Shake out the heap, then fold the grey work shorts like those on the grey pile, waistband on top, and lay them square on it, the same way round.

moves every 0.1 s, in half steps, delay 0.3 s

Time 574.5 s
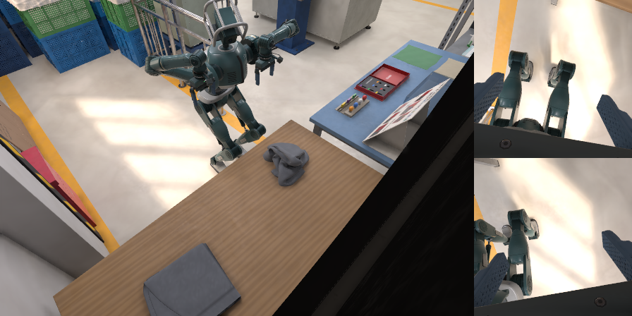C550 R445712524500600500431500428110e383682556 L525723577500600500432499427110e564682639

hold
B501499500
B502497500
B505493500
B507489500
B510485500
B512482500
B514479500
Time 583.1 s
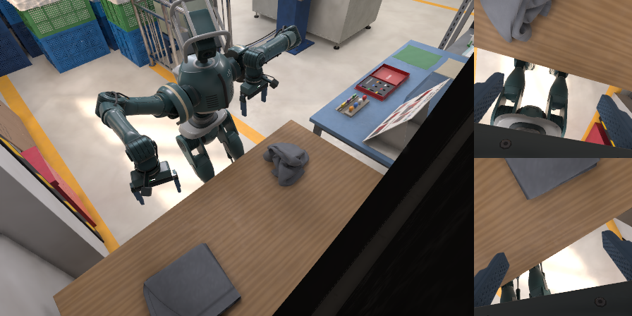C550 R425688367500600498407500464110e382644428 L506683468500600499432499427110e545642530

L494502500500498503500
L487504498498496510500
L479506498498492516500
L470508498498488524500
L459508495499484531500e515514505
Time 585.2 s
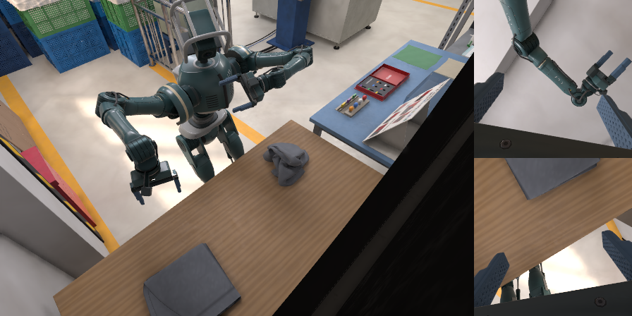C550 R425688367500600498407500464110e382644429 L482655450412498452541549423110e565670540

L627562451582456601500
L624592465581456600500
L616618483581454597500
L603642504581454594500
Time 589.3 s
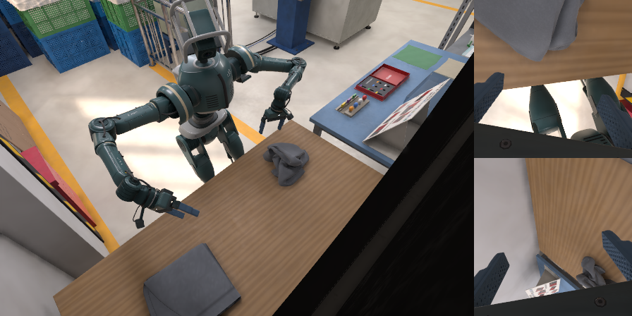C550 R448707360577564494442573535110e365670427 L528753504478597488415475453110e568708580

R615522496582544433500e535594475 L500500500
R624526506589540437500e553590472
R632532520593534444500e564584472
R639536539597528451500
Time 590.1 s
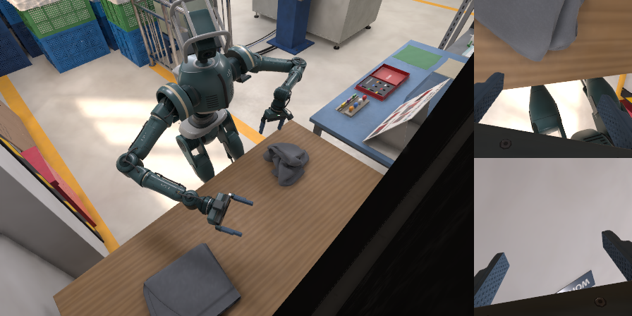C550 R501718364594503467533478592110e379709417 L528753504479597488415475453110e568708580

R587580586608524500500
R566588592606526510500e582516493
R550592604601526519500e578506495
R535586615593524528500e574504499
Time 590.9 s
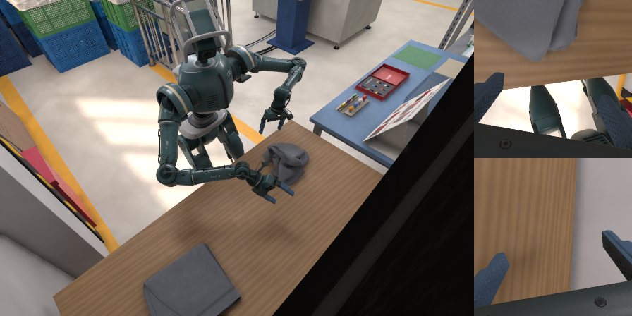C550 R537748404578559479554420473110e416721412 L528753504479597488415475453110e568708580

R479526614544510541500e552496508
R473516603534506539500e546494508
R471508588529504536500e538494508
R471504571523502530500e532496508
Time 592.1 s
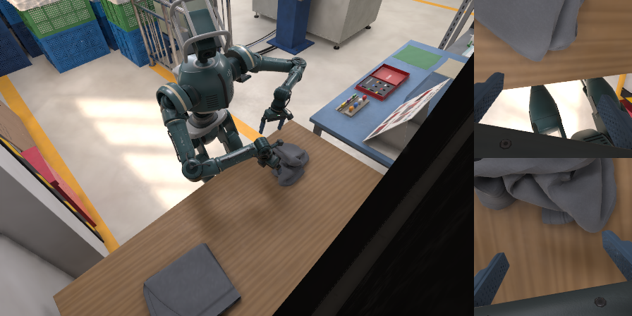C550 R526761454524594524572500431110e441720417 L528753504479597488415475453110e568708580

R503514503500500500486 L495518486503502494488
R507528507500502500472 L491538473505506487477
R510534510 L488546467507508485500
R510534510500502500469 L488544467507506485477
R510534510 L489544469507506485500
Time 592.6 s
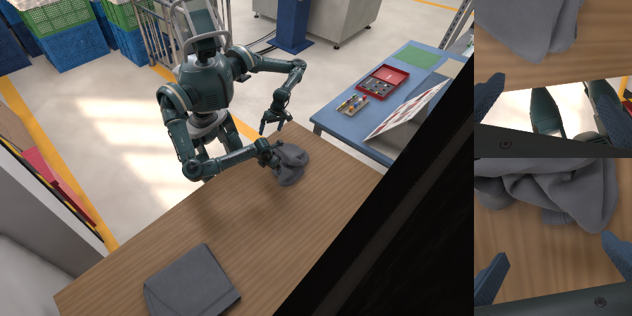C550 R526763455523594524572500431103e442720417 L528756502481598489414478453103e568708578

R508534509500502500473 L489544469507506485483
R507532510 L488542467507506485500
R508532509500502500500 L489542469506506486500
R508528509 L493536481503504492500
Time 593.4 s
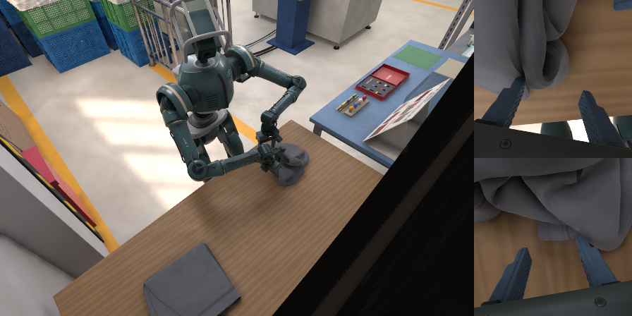C550 R530776458524594524570500429054e444727422 L524774490500600500408500460064e565719553

R506522506 L499526499
R506522506 L500528500
R506522506 L500528500
R504524507 L499528499
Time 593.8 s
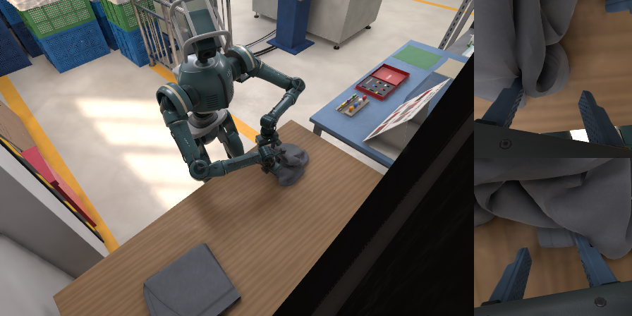C550 R531780459524594524570500429054e445729423 L523779490500600500408500460064e564721553

R503524506 L499526499
R501522504 L499518499
hold
L500512500
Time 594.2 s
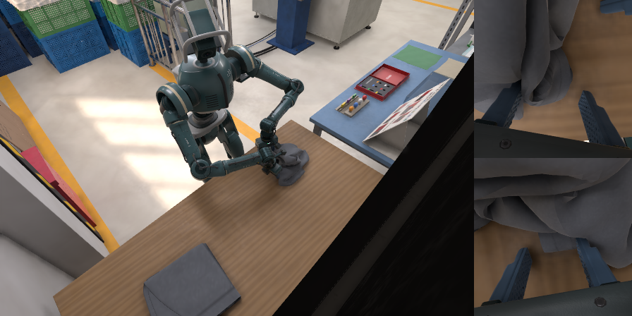C550 R533784461525594524570499429053e446730425 L523785490500600500408500460064e562724553

hold
hold
R501518504 L500500500
R501516504 L500490500
R501514504 L500482500
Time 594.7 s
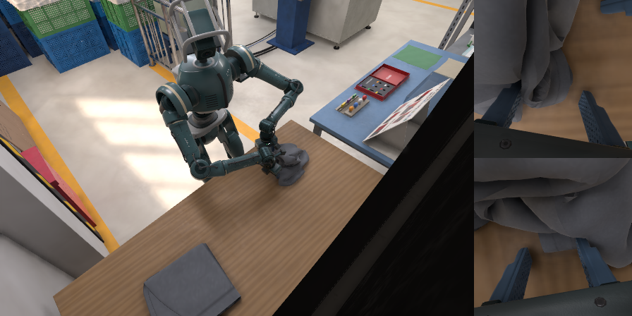C550 R533784461526594523570498429053e446730425 L523786490502600500408502460064e562724553

R501512504501500501500 L500476500500500500491
R503512503497502497500 L499480501503500494500
R504512504493504493500 L496486501506500489483
R504514504490504490500 L494490503506500486500
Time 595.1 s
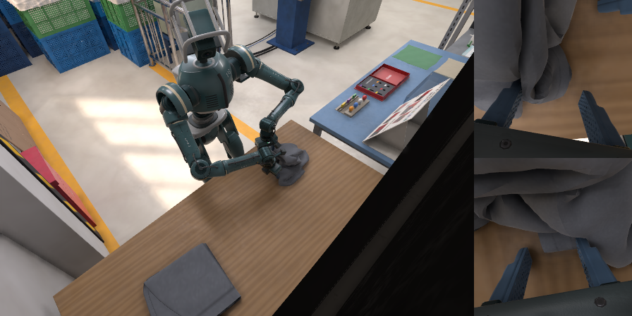C550 R533784461525594523570498429053e446730425 L523783490501600500408501460064e562723553

R504516504492506488500e490504498 L496490504506500486500
R504518504495504491500 L498494504504500490500
hold
hold
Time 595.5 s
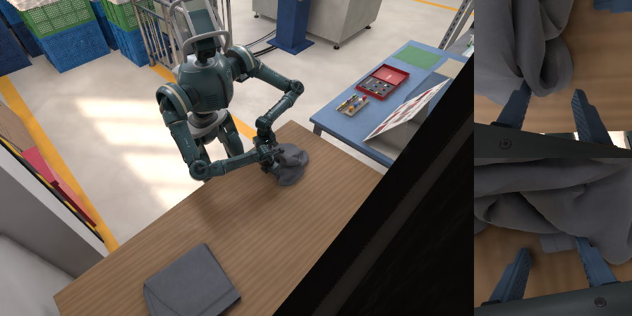C550 R532783461530594517568491427054e445731425 L522780491509600504409510460046e562722549

hold
hold
L503502497
L504502499
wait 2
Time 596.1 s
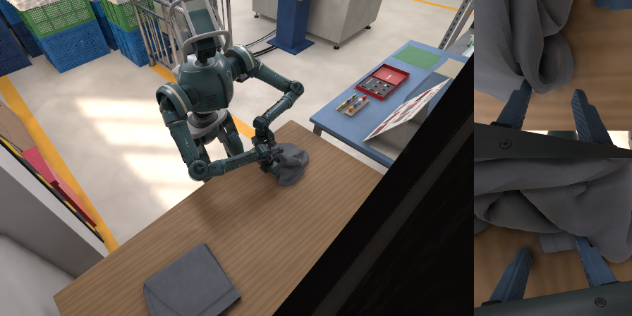C550 R532783461532594516568489427054e444730424 L522779491512599505409513460046e561722547

hold
R506518506499502499500 L500508500498500504500
R504516504503502500500 L500514500497500506500
R504514504504500502500 L500516500497500506500
R504512504503500500500 L500516500497500506500
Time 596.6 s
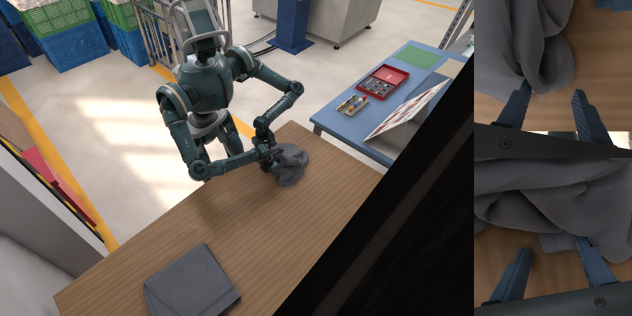C550 R532783461532594516568490427054e444730424 L522779491512599505409513460046e562722547

R504510504503500500500 L500518500497500506500
R504508504504498502500 L499518501498500507500
R503506503504498502500 L499516501498500507500
R503504503504498502494 L499516501497500506494
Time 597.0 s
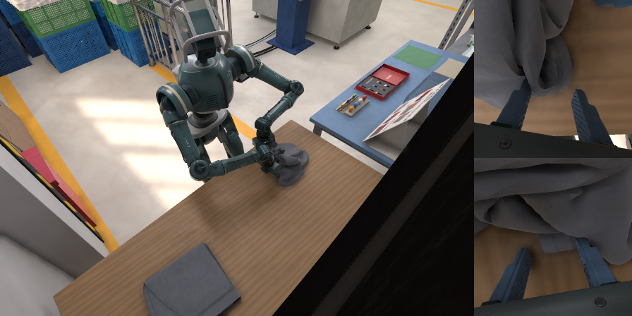C550 R532784461529594519569493428054e445730424 L522783491508600503409508460046e562723549

L501510501
R504504499503502500487 L501506501501500501488
L503504500
R504504496500500500493 L504504502500500500493
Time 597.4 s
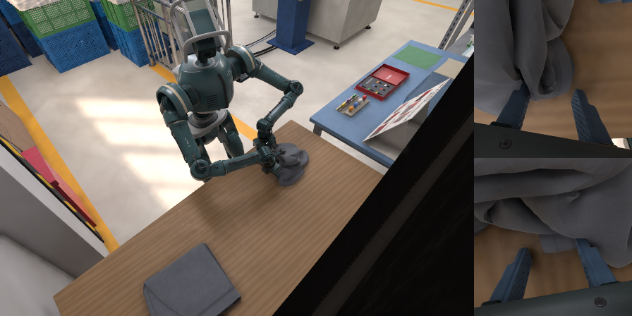C550 R533784461526594522570497429049e446730424 L522786491504600501408504460043e561725552

R506502494
R504504493499500499493 L503504503499500501494
R504504493 L503504503
R503504494500500500492 L503504503501500501494
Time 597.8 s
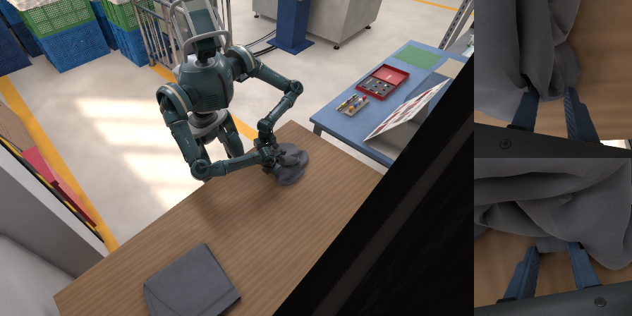C550 R533784461526594523570498428034e446730425 L522786492504600502408505460028e562725552

R504504493 L504504502
R504504496500500500493 L504504502500500500493
R506504494 L506504503500500500500
R504504496499500501494 L506504503501500501495
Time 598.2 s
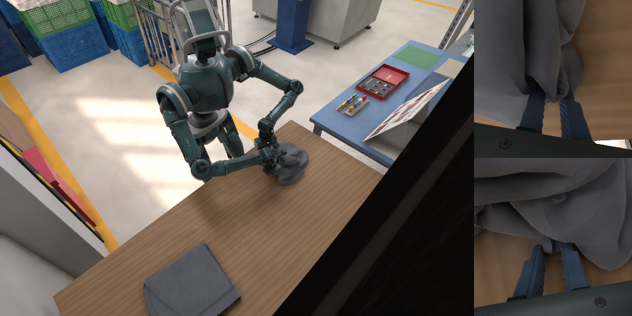C550 R534784460526594523570497429020e447729425 L523786492504600502408504460017e562724553

R504504493 L506506503
R504504493 L506506503500500500500
R506504494 L506506503
R506504494 L506506503
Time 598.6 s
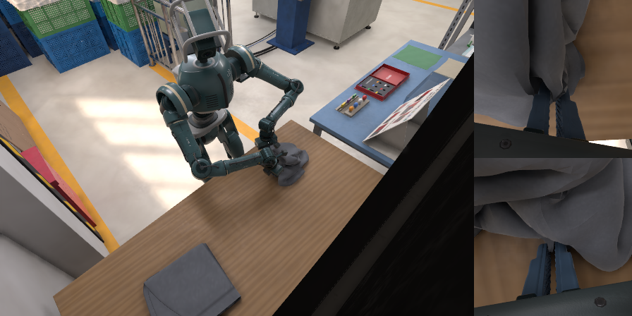C550 R535784459526594522570497429008e447729425 L524786492503600501408504460009e562724554

R506504494 L506506503
hold
hold
hold
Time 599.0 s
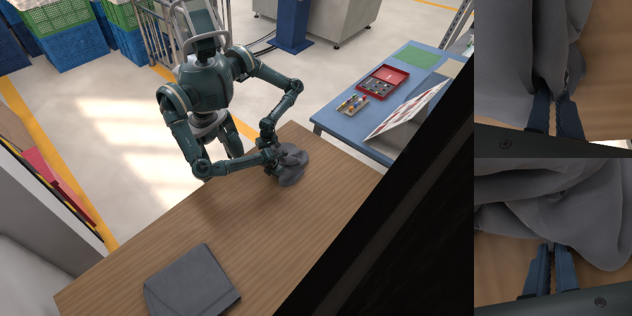C550 R535784458526594522570498429008e448729425 L524786492504600501408504460009e562724555

hold
R496482493 L506484500501510501500
R490462490501500501500 L510464499501522501500
R488448490503500500495 L510452496500528503500
R485446490503500500500 L509448497500528503500e516466499
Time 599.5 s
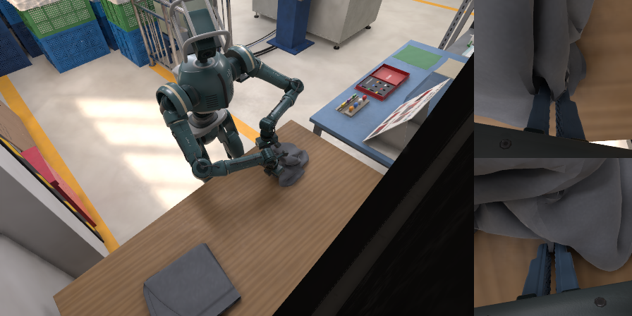C550 R535784458526594522570498429007e448729425 L525785493503600501408503461008e563724555

R483448491 L510448496500526503500e516464499
R485448490500498503500 L510450496499526501500
R481450485494498503500 L514450492497528497500
R478448477489500503500 L520448489497530494500
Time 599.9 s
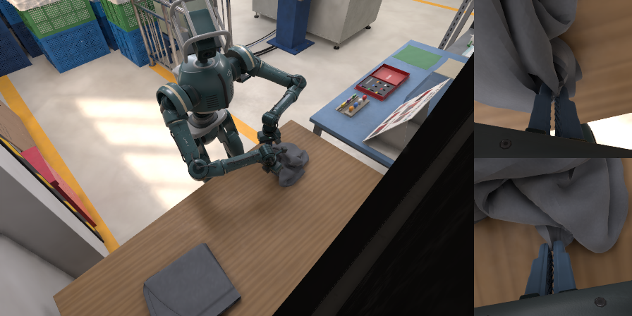C550 R533775456526594523570499429004e445726421 L526776492501600501403501477007e565718555

R475448477487502501500 L522446488497530491500
R477448475486500502500 L520448486497528489500
R475450477484500501500 L520448486497528489500
R474450475484500501500 L522448485496528490500
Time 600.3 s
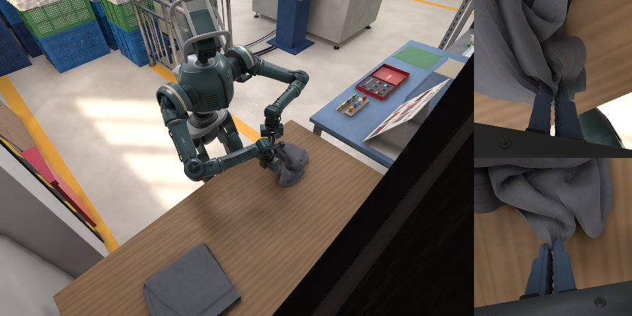C550 R528762452524595518570496429004e443720418 L530764490503600498400503500007e568712555

R475450477484500501500 L523448486496530490500
R477448475486500502500 L522448488496530490500
R477448475486502502500e492462486 L522446488496528490500
R474448475484502501500 L522446485496528490500
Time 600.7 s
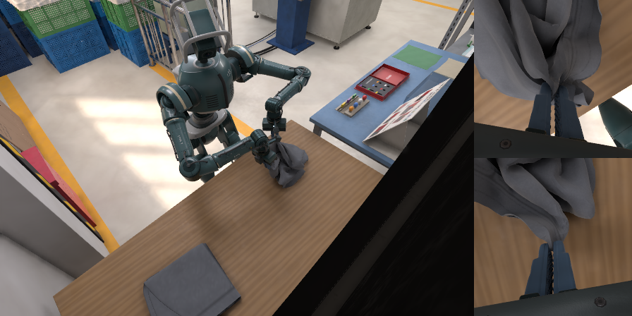C550 R522752447524597507570488429004e440714414 L535753487510599495403511521007e569705553

R474448475483500502500 L522448485496528490500
R475448477486500502500 L520448486497528489500
R475448477486500502500 L522448488497530489500
R475448477484500501500 L520446486496530490500
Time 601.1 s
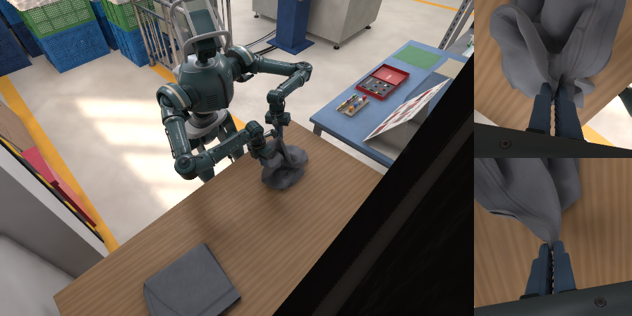C550 R517741442523597496569481431004e438707411 L539741484516598489411519541007e570698553

R475448477484502501500e489458491 L522446485496528490500e503466506
R477446475484502501500e485444490 L519446485496526490500e503466503
R488442481486500497500e487438493 L517442486493516490500e500470503
R500436486487500493500e489438497 L514438489490506490500e499472499
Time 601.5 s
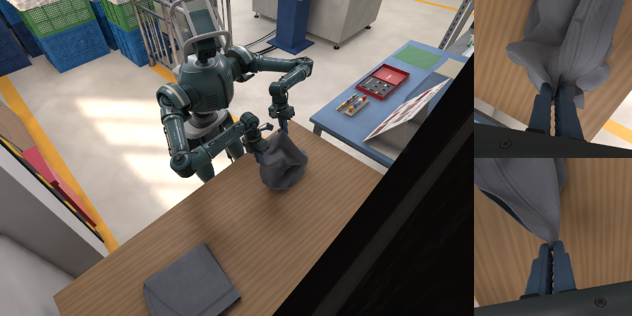C550 R511730437522596485569474433004e436700409 L544730482520596483423526559007e571692554

R506434489490500490500e493446498 L512434489490502490500e497468497
R506434489490500490500 L510434488490500490500
R506434489489500488500 L512432486489500488500
R506432489489500488500e496458504 L513434488489500488500
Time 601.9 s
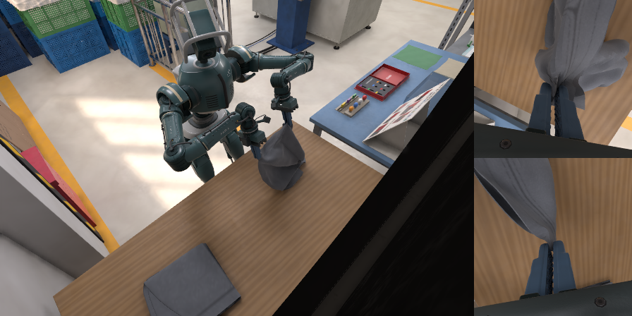C550 R509717433525594476568465436004e434688407 L547717479525594476432535565007e571686554

R506432489489500488500e489446505 L512434489489500488500e493450504
R506432489489500488500e489452505 L512434489489500488500e491444508
R506434489489500488500 L512432489489500488500
R506432489489500488500 L512432489490500490500
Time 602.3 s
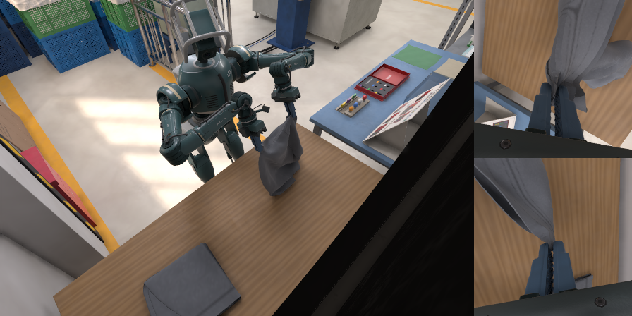C550 R510703431533589469565455439004e433679408 L550703476533589469435545562007e570679553

R507434487489500488500 L512432489489500488500
R505432487489500488500 L512432489489500488500
R504432490489500488500e488456511 L512432489489500488500
R504432490489500488500e486450514 L512432486488500490500
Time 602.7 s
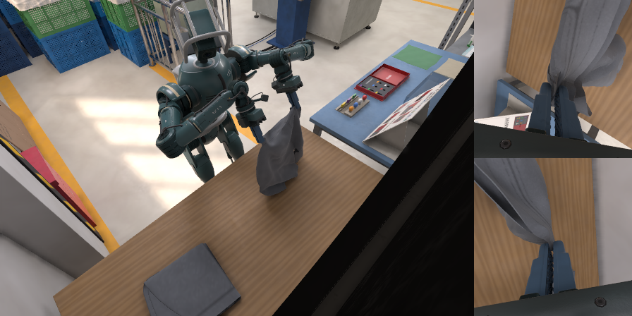C550 R512689429540584462561445442004e431671409 L552689474540584463440554558007e568669554

R506432489490500490500e490460512 L510432488488500490500
R505434487490500490500 L512432489489500488500
R506434489489500488500 L512432489489498488500
R504436490489500488500 L510436490489500488500
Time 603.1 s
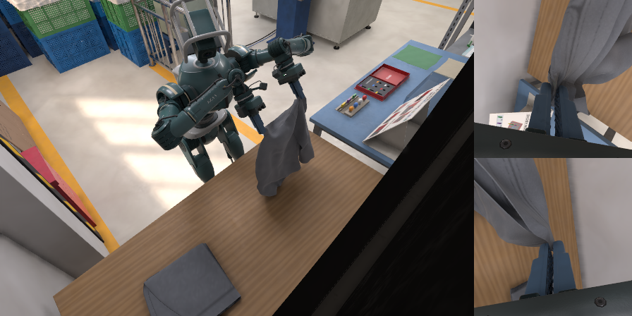C550 R513676427546578457556437447004e429662411 L554676472545578457444563554007e567664553

R503458494493500493500 L506460494
L503484497497500497500
hold
L500500500
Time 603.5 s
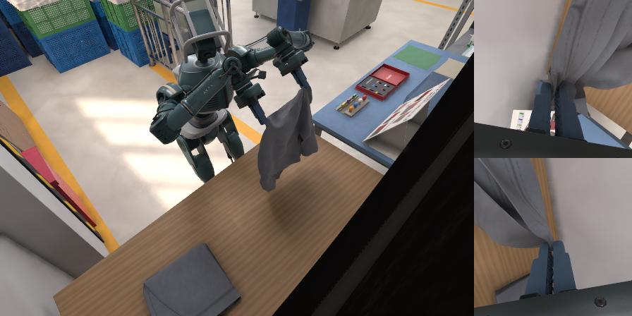C550 R514661424552570451551429452004e429657413 L557661470552570451450572548007e564658552

hold
hold
hold
hold
